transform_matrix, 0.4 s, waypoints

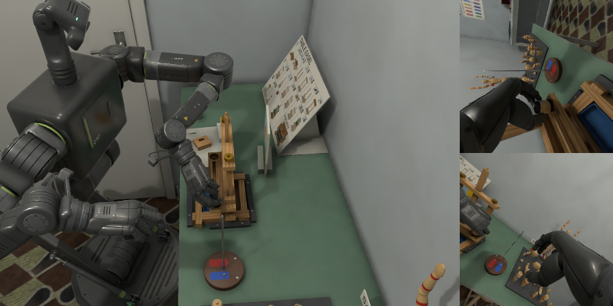R 372 -314 310, 38 18 -91, 82 38 42, 46, tips 15 16 124, 24 77 125, 6 77 125, -10 40 66, -21 39 59. L 441 -57 145, 60 24 -76, -34 94 3, 21, tips 15 -26 124, 24 -65 125, 6 -60 125, -10 -43 56, -22 -42 51. Base. Camera 680 -717 1021, -20 68 -71, 96 28 0
right matrix: -0.423 0.821 0.384 0.372 0.906 0.384 0.177 -0.314 -0.002 0.423 -0.906 0.310; gripper: 0.046; thumb: 0.015 0.016 0.124; index: 0.024 0.077 0.125; middle: 0.006 0.077 0.125; ring: -0.010 0.040 0.066; little: -0.021 0.039 0.059
left matrix: -0.723 -0.341 0.600 0.441 -0.241 0.939 0.244 -0.057 -0.647 0.032 -0.762 0.145; gripper: 0.021; thumb: 0.015 -0.026 0.124; index: 0.024 -0.065 0.125; middle: 0.006 -0.060 0.125; ring: -0.010 -0.043 0.056; little: -0.022 -0.042 0.051
base: 0.000 0.000 0.000

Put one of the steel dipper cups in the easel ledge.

left matrix: -0.731 -0.341 0.591 0.439 -0.254 0.940 0.228 -0.057 -0.633 0.017 -0.774 0.139; gripper: 0.007; thumb: 0.016 -0.043 0.120; index: 0.022 -0.057 0.124; middle: 0.005 -0.051 0.122; little: -0.021 -0.041 0.051
